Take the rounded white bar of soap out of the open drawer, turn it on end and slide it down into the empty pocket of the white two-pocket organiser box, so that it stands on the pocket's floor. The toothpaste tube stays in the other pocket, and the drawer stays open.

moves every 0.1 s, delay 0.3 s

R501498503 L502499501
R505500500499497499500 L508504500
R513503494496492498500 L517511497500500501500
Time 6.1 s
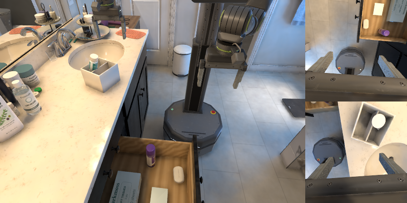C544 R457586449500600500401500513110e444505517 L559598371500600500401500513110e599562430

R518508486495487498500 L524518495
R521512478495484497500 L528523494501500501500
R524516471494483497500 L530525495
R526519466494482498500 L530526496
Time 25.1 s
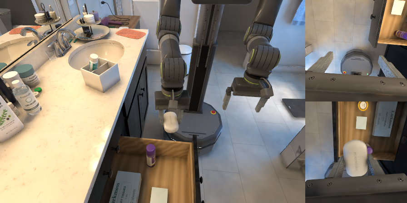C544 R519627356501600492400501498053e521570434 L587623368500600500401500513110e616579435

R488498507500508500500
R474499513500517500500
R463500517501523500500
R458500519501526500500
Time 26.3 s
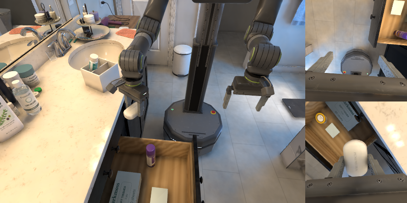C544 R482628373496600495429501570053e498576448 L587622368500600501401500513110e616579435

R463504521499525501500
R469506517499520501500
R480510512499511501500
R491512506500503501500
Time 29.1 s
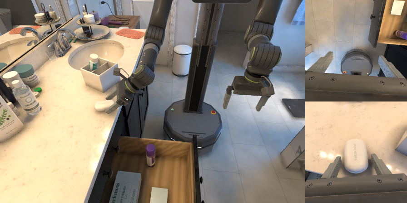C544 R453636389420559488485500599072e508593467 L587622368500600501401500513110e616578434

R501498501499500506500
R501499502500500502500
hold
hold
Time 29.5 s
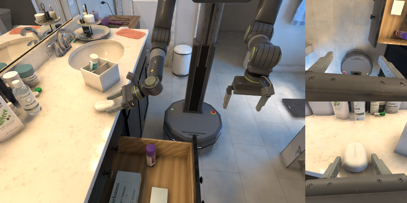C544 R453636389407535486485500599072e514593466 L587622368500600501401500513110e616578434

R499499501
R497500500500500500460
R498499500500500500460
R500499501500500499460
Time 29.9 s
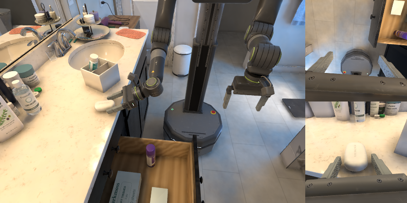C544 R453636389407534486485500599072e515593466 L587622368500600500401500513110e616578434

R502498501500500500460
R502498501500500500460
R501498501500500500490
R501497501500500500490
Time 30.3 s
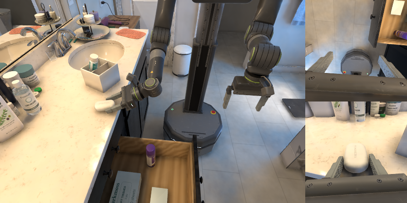C544 R452636389407534486485500599056e514593465 L587622368500600501401500513110e616578434

R501494501500500500490
R502490502
R503484502
R505479502501500501500
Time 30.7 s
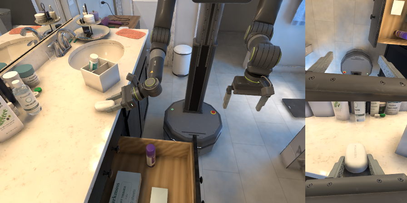C544 R452636388407535486485500599052e514593465 L587622368500600501401500513110e616578434

R505478504505498501500
R504480507510496501500
R503482510513496501500
R503483512516495501500
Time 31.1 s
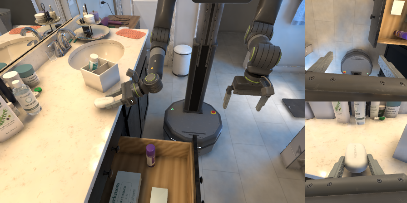C544 R453630389407535487485499599052e514594467 L587622368500600501401500513110e616578434

R502485514518494501500
R502485514519493501500
R502485514520492501500
R502485515520492501500
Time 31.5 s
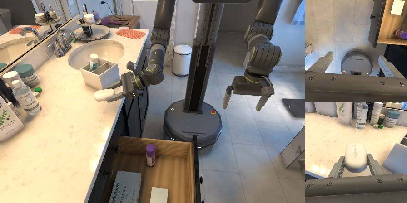C544 R455623392408537487478480596052e514596473 L587622368500600501401500513110e616578434

R502486516520492501500
R503486516520491501500
R503487516521491501500
R502487516521491500500
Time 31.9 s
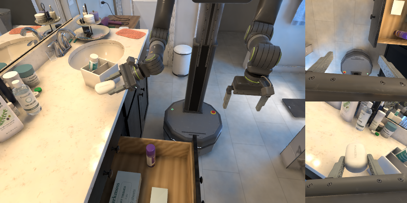C544 R455617398409541488468453582052e513598478 L587622368500600501401500513110e616578434

R502487516521491500500
R502487516521490501500
R502487516521490501500
R502487517521490500500
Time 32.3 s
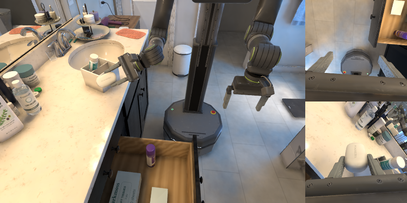C544 R456611405411545489458431558052e511599484 L587622368500600501401500513110e616578434

R502487517520490500500
R502488517520490500500
R502489517521489500500
R501490516521489500500
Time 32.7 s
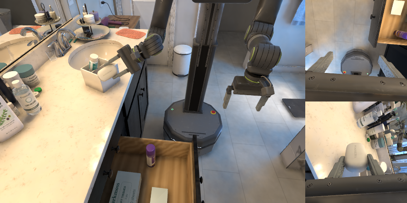C544 R457606412413549490450417526052e509600488 L587622368500600501401500513110e616578434

R501492517521489499500
R500493517520489499500
R499493517519489500500
R499493517519489500500
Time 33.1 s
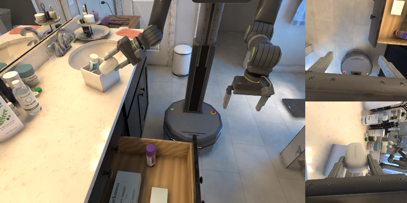C544 R457602419415553492448415491052e506599492 L587622368500600501401500513110e616578434

R498494517519490499500
R497496516517491499500
R495498514515492499500
R494498513512493500500
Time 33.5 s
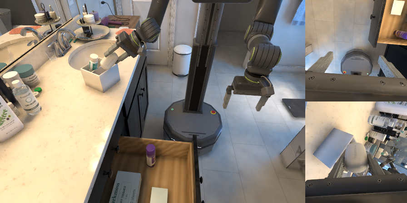C544 R456599426418556494451424457052e501598496 L587622368500600501401500513110e616578434

R497498508507496500500
hold
R501498501
hold
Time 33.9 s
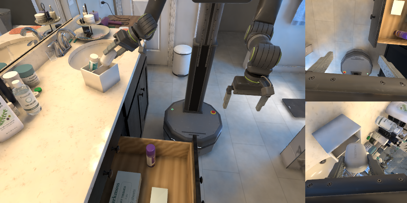C544 R454598432419559497457438435052e495596501 L587622368500600501401500513110e616578434

R501499501
R500502502500500499500
R498505502502499496500
R495509502504498493500
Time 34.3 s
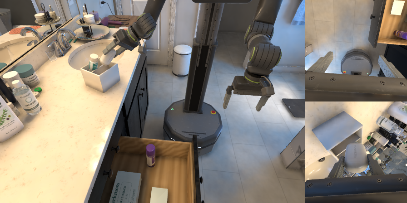C544 R454598433419559497457439433052e494596501 L587622368500600501401500513110e616578434

R492513503506497491500
R492515503507497489500
R492516503507497488500
R494515502507497487500
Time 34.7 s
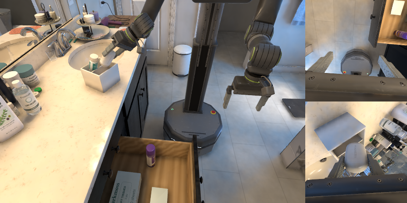C544 R452601433423564498455444431052e490594502 L587622368500600500401500513110e616578434

R495514501508497487500
R496513500507497487500
R496513499506498487500
R497512500506498488500
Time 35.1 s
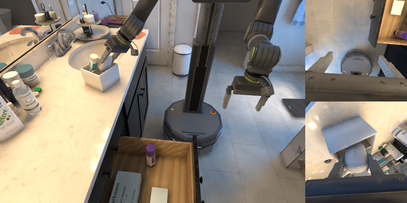C544 R448609434436577502450461423052e479587503 L587622368500600500401500513110e616578434

R497511500506498490500
R498511500504499492500
R499511500503499493500
R499510500503499494500
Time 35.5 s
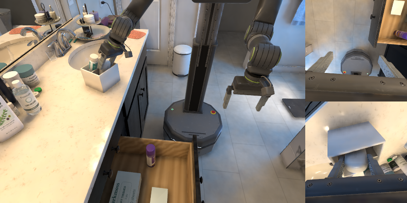C544 R446615433452587509446479418052e473582500 L587622368500600500401500513110e616578434

R499509500503500494500
R499509500503500494500
R499508500503500495500
R499506501502500496500
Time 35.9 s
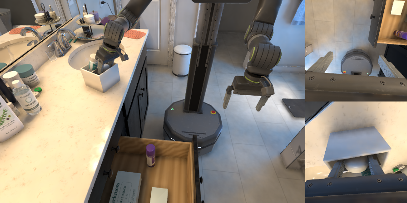C544 R445621433463592514446491416052e471580498 L587622368500600500401500513110e616578434

R500503501501500498500
hold
R501500501
hold
